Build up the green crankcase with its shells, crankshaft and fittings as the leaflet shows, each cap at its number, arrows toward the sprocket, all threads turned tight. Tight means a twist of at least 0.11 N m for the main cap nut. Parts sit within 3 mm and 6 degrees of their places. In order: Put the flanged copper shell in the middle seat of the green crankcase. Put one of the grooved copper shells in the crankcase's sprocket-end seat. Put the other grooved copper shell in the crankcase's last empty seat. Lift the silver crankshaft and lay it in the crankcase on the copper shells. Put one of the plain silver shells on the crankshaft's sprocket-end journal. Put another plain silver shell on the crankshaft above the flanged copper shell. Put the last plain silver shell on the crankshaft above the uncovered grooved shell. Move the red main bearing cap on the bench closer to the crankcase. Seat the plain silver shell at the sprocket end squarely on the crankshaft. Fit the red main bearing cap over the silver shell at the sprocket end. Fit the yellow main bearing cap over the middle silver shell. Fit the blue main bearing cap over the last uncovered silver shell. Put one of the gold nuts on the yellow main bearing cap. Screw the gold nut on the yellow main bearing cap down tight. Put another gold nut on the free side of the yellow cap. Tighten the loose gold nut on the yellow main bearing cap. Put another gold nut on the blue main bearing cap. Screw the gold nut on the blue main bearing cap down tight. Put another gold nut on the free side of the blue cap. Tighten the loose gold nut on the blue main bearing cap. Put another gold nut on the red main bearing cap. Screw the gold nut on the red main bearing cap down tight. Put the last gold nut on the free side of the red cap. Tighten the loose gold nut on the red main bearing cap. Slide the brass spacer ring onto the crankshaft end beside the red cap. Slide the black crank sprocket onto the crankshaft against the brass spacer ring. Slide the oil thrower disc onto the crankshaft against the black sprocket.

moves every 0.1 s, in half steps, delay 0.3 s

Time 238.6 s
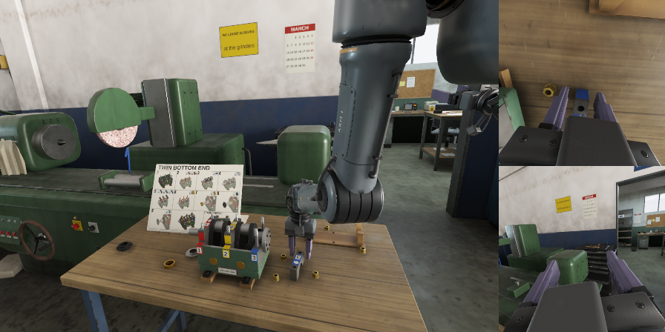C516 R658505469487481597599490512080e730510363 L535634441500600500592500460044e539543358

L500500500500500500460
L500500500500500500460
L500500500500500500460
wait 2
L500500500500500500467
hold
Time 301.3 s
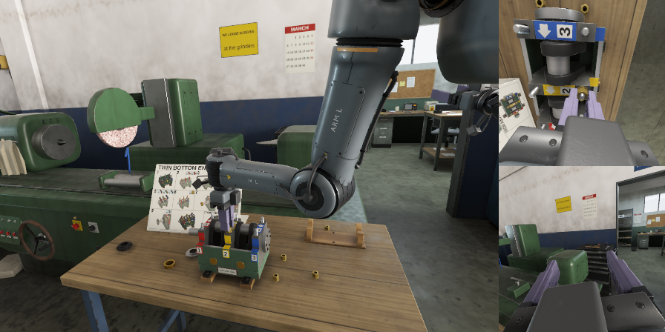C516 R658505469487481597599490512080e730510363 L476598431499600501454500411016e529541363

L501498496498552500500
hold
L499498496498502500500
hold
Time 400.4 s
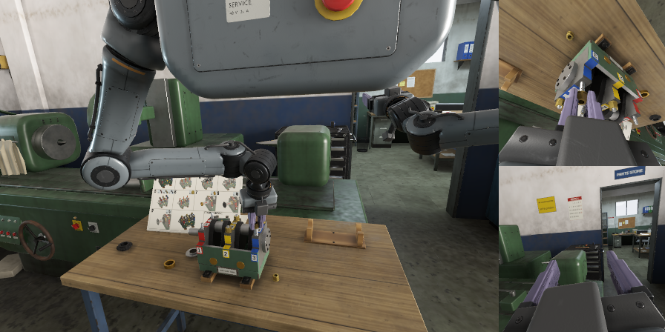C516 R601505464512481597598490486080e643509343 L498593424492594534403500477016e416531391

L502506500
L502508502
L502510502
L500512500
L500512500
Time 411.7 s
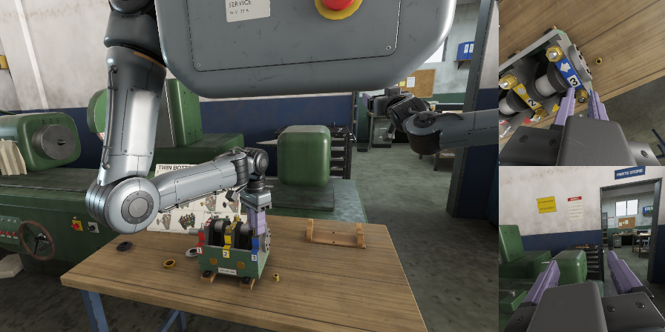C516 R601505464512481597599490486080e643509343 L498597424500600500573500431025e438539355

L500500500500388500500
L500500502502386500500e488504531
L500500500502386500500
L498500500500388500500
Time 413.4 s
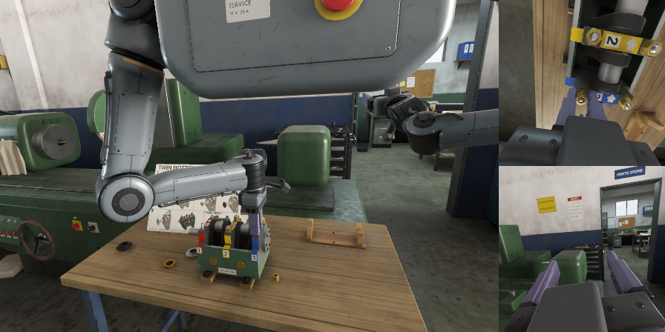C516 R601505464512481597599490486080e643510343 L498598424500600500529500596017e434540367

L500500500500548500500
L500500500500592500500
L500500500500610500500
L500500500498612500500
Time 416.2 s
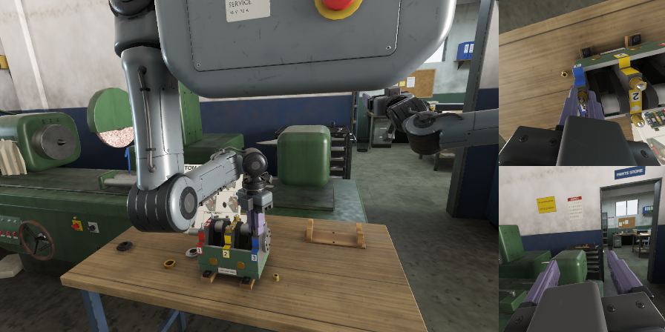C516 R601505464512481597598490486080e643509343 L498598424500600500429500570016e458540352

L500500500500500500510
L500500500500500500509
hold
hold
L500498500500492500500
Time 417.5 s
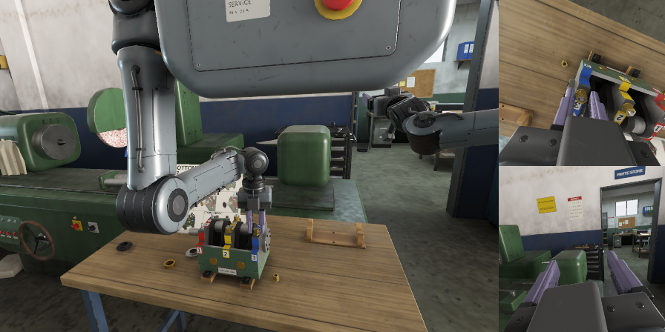C516 R601505464512481597599490486080e643509343 L498597424500600500400500491025e451540351

L500500500502386500500
L498500500502386500500
L500500500500388500500
L500500500500388500500
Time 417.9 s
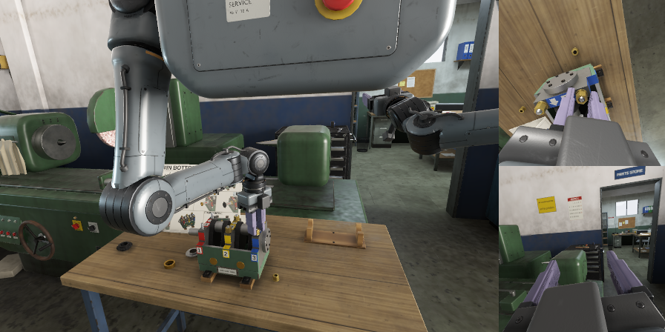C516 R601505464512481597599490486080e643509343 L498597424500600500434500425025e447540351

L502500500502388500500
L500500500502388500500
L500500500500388500500
L500500500500388500500
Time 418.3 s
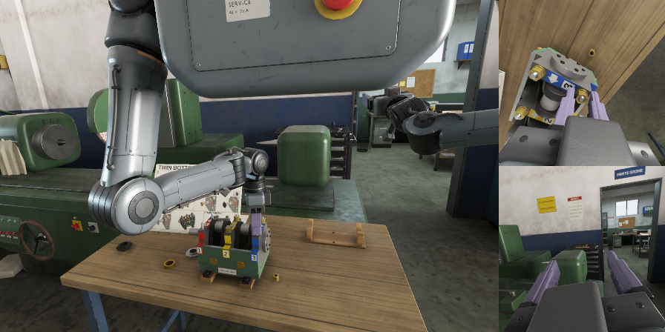C516 R601505464512481597599490486080e643509343 L498597424500600500516500401025e442539353

L500500500500386500500
L500500500502386500500
L500500500502388500500
L500500502500388500500
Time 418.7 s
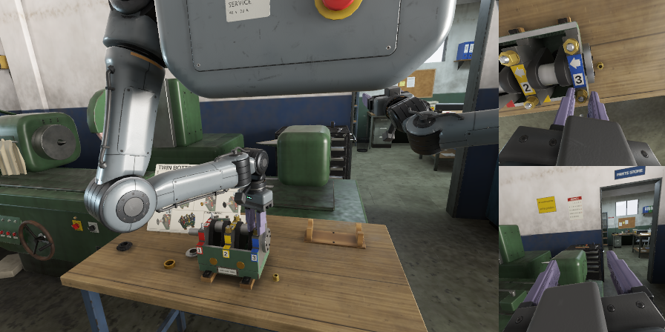C516 R601505464512481597598490486080e643509343 L498597424500600500591500458025e437539357

L500500500500386500500
L500500500502386500500
L498502500500388500500
L500504500500396500500
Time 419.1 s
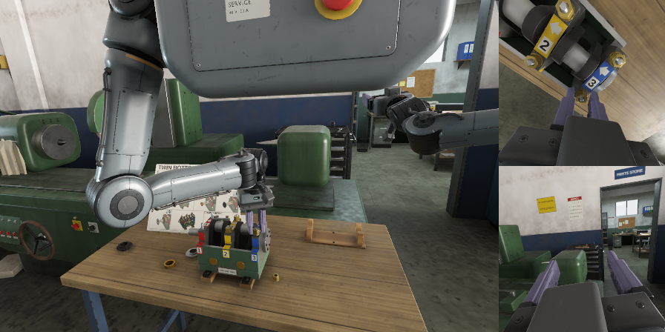C516 R601505464512481597599490486080e643509343 L498597424500600500595500532025e435539361

L502502500500436500500
L500500500500478500500
hold
hold
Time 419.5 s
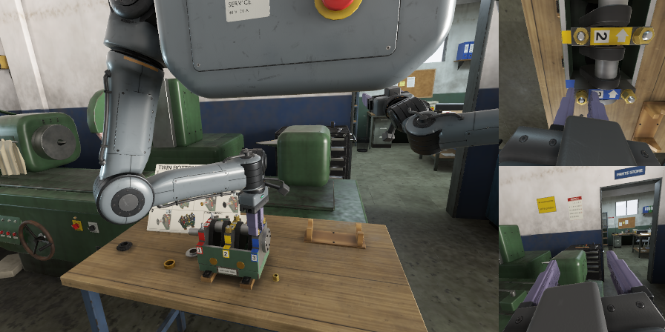C516 R601505464512481597598490486080e643509343 L498598424500600500538500592025e434540366

L500500500500502500475
hold
hold
hold
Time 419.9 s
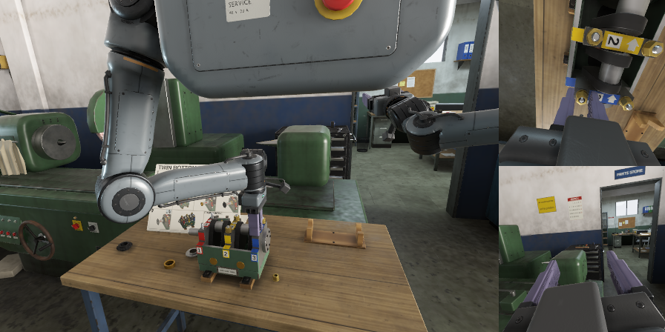C516 R601505464512481597599490486080e643509343 L498598424500600500529500596025e434540367

hold
hold
L500500500500508500500
L500500500500548500500
L500500500500590500500
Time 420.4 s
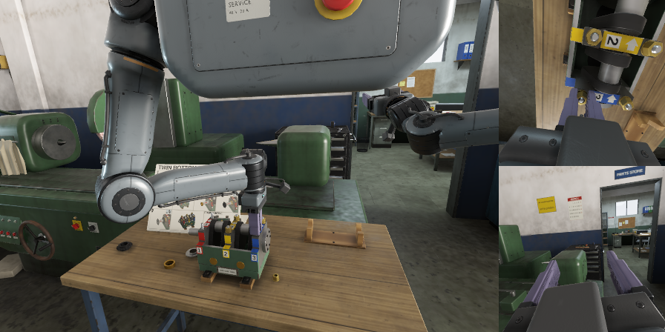C516 R601505464512481597599490486080e643509343 L498598424500600500530500596016e434540367

L500500500500610500500
L500500500498614500500
L500500498498614502500
L500500498500612500500
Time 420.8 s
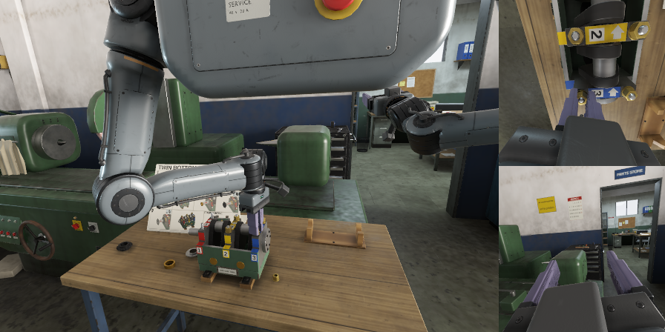C516 R601505464512481597599490486080e643509343 L498598424500600500570500572016e435540362

L500500498498612500500
L500500498498614502500
L500500498498614500500
L500500498498612500500
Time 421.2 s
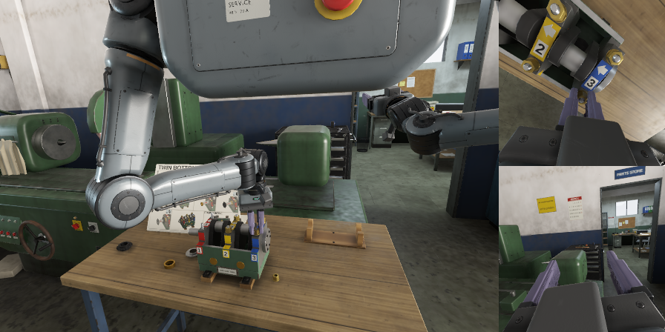C516 R601505464512481597599490486080e643509343 L498598424500600501600500504016e436539358

L500500498498614502500
L500500498498614502500
L500500498498612500500
L500500500498612500500
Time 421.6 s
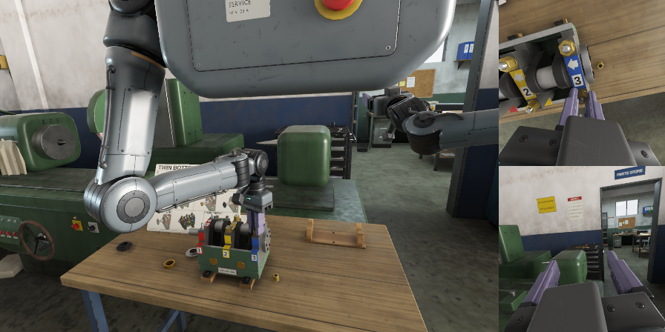C516 R601505464512481597599490486080e643509343 L498598424500600501559500419016e440539354

L500500500498614502500
L500500500498614500500
L500500500498612500500
L500500500498612500500
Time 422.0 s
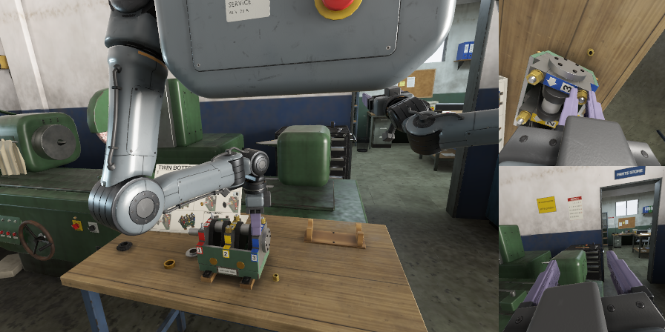C516 R601505464512481597599490486080e643509343 L498598424500600500486500401016e443539352

L500500500498612500500
L500500500498612500500
L500500500498614500500
L500500500500614500500
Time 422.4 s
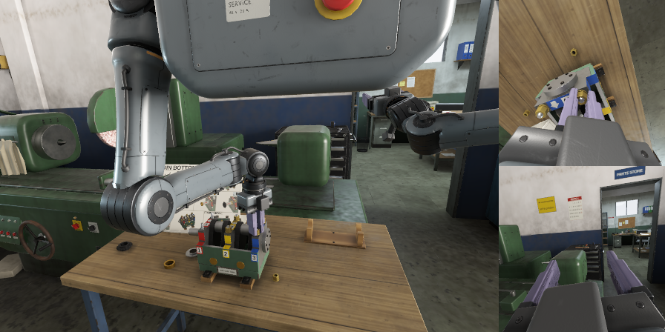C516 R601505464512481597598490486080e643509343 L498598424500600500410500456016e450540351

L500500500500612500500
L500500500498604502500
L500500500498564502500
L500500500500522500500
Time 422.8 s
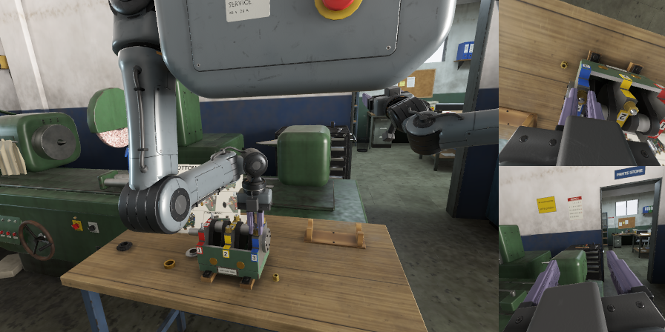C516 R601505464512481597598490486080e643509343 L498598424500600500405500531016e456540352

hold
hold
L500500500500500500510
L500500500500500500509
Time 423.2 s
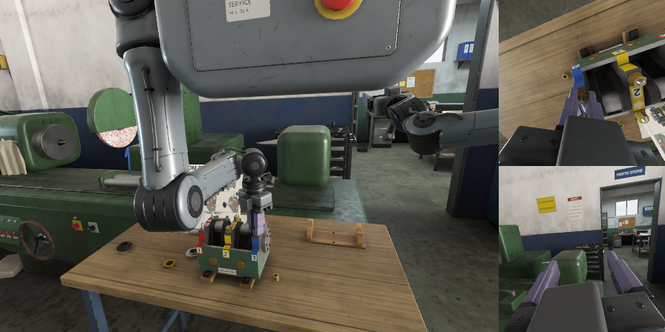C516 R601505464512481597599490486080e643509343 L498598424500600500432500573016e460541353

L500498500
hold
L500500500500492500500
L500498500500450500500
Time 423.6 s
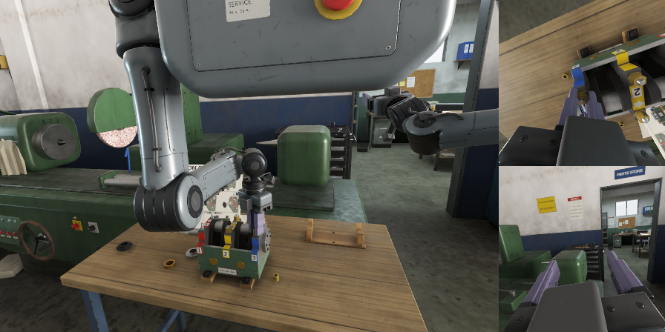C516 R601505464512481597599490486080e643509343 L498598424500600500432500573026e461541353

L500494500500408500500
L500496498500390500500
L500498500502388500500
L500500500502388500500
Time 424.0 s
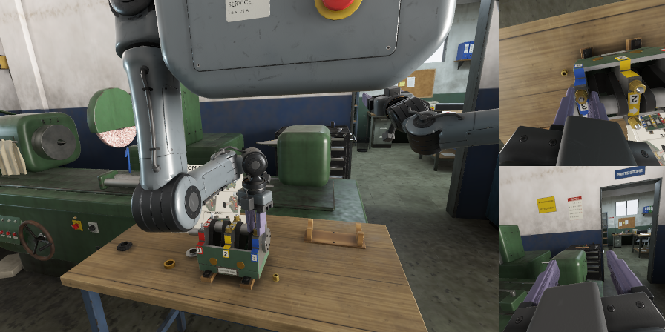C516 R601505464512481597599490486080e643509343 L498598424500600500415500553025e460540352

L500500500502386500500
L500500500502386500500
L500500500502388500500
L500500500500388500500
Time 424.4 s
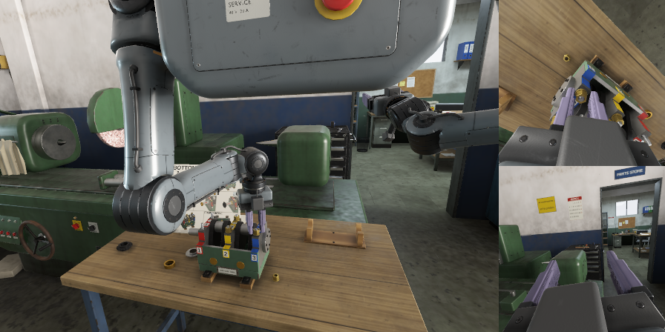C516 R601505464512481597599490486080e643509343 L498597424500600500409500459025e451540351

L500500500500386500500
L500500500502386500500
L500500500502388500500
L500500500502388500500
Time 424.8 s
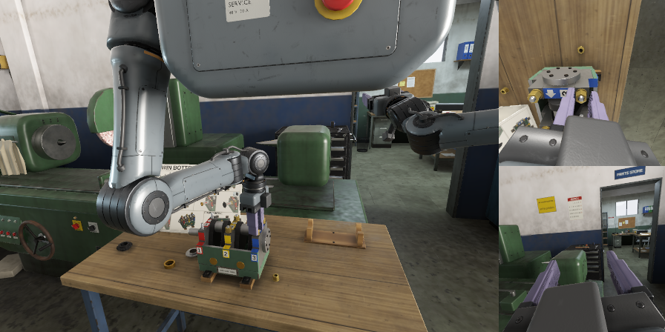C516 R601505464512481597599490486080e643509343 L498597424500600500462500407025e447539351

L502500500500388500500
L500500500500388500500
L500500500502386500500
L500500500502386500500
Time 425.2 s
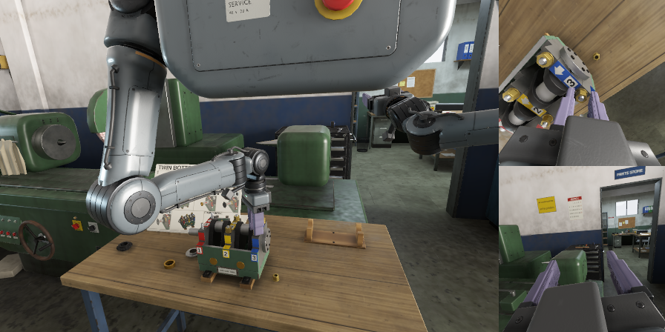C516 R601505464512481597599490486080e643509343 L498597424500600500546500411025e441539353

L500500500500388500500
L500500500500388500500
L500500500502386500500
L500500500502386500500
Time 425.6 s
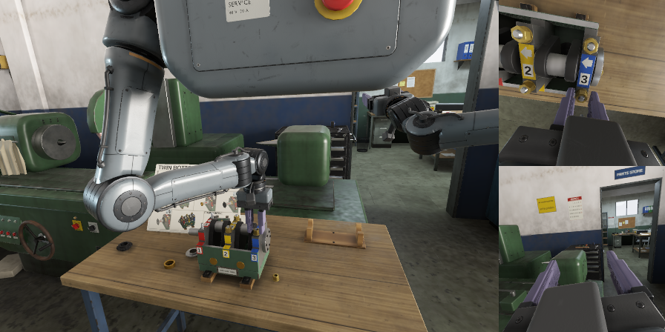C516 R601505464512481597599490486080e643509343 L498597424500600500598500479025e437539356

L500500500500388500500
L500502502500388500500
L500504502500396500500
L500502500500436500500
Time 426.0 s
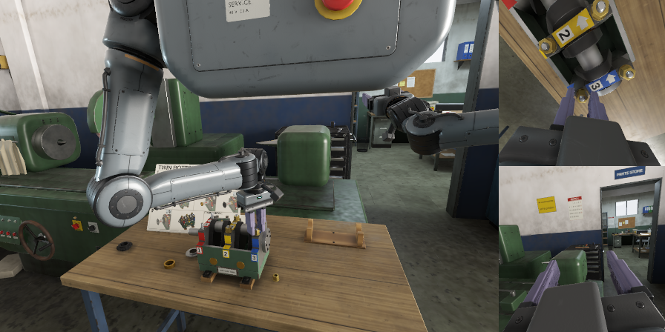C516 R601505464512481597599490486080e643509343 L498597424500600500579500561025e435539361

L500502498500478502500
hold
hold
L500498500500502498475
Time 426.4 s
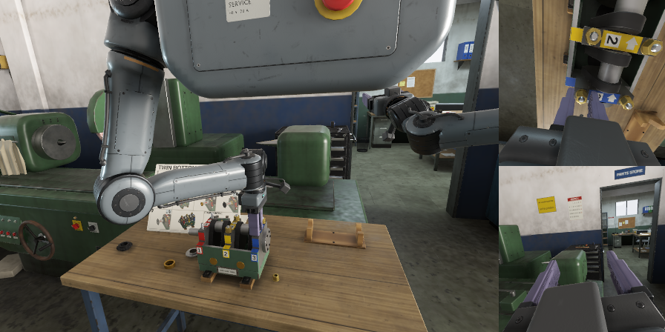C516 R601505464512481597599490486080e643509343 L498598424500600500529500596025e434540366

hold
L500500500500500500500
hold
L500500500
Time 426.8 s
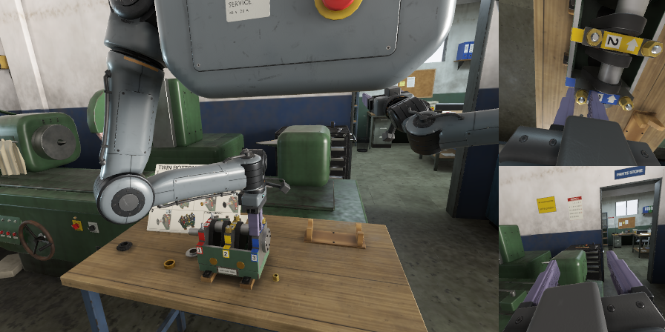C516 R601505464512481597599490486080e643509343 L498598424500600500529500596025e434540366

hold
L500500498500508500500
L500500498500548500500
L500500498500592500500
